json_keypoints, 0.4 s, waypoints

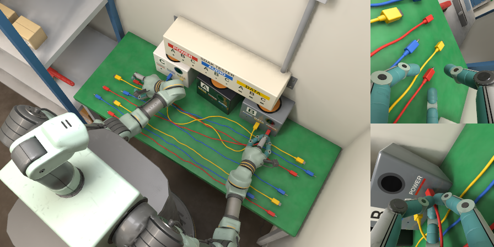R 597 -227 49, 95 11 -28, -28 -3 -96, 1, tips 0 -4 143, 8 6 147, -10 7 147. L 469 327 46, -8 82 -57, -6 57 82, 44, tips 0 30 146, 26 -15 146, -26 -15 146. Base. Camera 60 -323 1372, 27 26 -93, 63 -77 -3
{"right": {"points": [482.8, -240.8, 82.3, 600.1, -226.9, 59.0, 594.2, -227.5, 38.4], "thumb": [0.0, -4.1, 143.0], "index": [8.0, 5.6, 146.7], "middle": [-10.0, 7.2, 147.1]}, "left": {"points": [478.0, 229.2, 114.4, 466.9, 345.2, 71.6, 470.9, 308.9, 19.6], "thumb": [0.0, 29.6, 146.4], "index": [26.1, -15.3, 146.3], "middle": [-25.5, -14.8, 146.1]}, "base": [0.0, 0.0, 0.000]}

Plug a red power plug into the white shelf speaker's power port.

{"right": {"points": [494.5, -240.4, 86.9, 615.2, -226.9, 75.6, 603.1, -228.1, 32.7], "thumb": [0.0, 12.8, 131.2], "index": [-21.8, -12.7, 120.7], "middle": [20.0, -12.1, 121.1]}, "left": {"points": [479.1, 229.3, 114.1, 467.9, 345.4, 71.4, 471.8, 309.0, 19.1], "thumb": [0.0, 29.7, 146.4], "index": [26.7, -15.5, 146.2], "middle": [-26.0, -15.1, 146.0]}, "base": [0.2, 0.0, 0.000]}
